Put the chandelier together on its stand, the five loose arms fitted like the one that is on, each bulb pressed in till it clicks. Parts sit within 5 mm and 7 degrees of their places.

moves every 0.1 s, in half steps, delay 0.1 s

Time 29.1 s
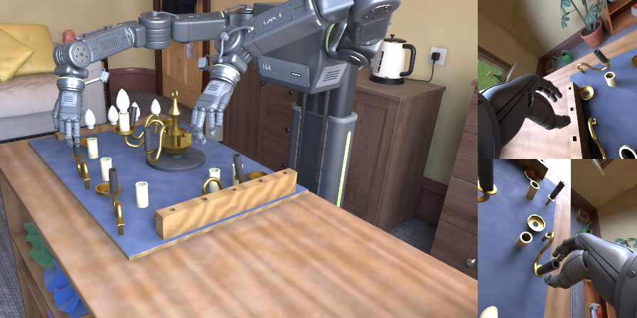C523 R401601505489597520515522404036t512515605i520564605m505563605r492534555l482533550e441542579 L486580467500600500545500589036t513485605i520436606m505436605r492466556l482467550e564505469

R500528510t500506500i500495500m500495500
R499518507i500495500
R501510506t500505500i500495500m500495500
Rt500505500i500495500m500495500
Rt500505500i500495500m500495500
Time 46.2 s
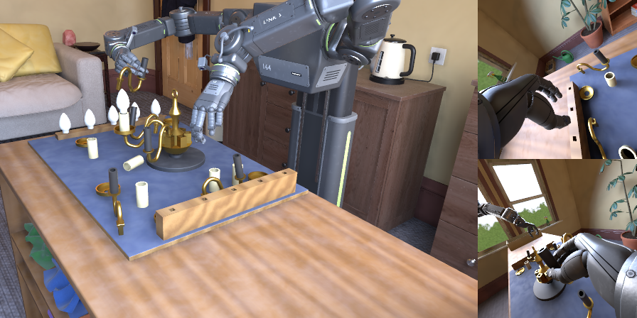C523 R431572576583544464468485407012t513526605i519550606m504551605r492536547l482535543e452544664 L486580467500600500545500589036t513485605i520436606m505436605r492466556l482467550e564505469

R544506509500502490500e528544522
R544504509500502490500t499523491i499485494
R544504509500502490500
R545506507500502490500
R564516497500502487500e542564518
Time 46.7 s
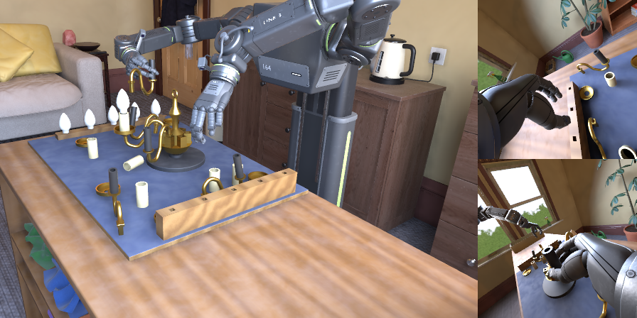C523 R438573577585538463466488407009t512527604i521548605m504551605r492536547l482535543e458552669 L486580467500600500545500589036t513485605i520436606m505436605r492466556l482467550e564505469

R591528485500502484500t504511495i498496499m500496498e556588513
R615540470499502482500t502490504i500506503m501504503r500500502l501499501e565600511
R602534471500502484500t502494504i501501503m501500503r500498509l501498507e553576506
R566522481t501497503m501499502e532544502
R533508490501500496500t501502501i500497500m500495500l500499505e513518500
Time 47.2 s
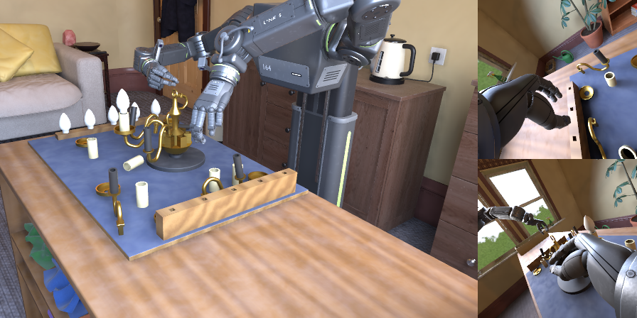C523 R456579574588529462463492408000t512534604i520545606m505547605r492534552l482533547e468567672 L486580467500600500545500589036t513485605i520436606m505436605r492466556l482467550e564505469

R512502497t501504499i499496499m500497499
Rt501512495i498493497m499494497r500500498l500500499
Rt502520491i497489495m499491495l500500498
Rt502513495i498493497m499494497r500500497l501500498
Rt501502499i499498499m500499499r500500498l501500498
